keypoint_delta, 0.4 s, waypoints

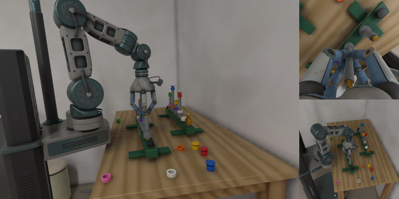R -35 174 737, 0 100 0, -99 0 -12, 14, tips 0 -15 159, 16 0 158, 0 17 159, -17 0 159. Base. Camera 1150, -1 16 99, 100 6 0

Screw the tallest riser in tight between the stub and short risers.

R500501501481500480519500516t500531477i457500463m500454462r545500462 B500500500
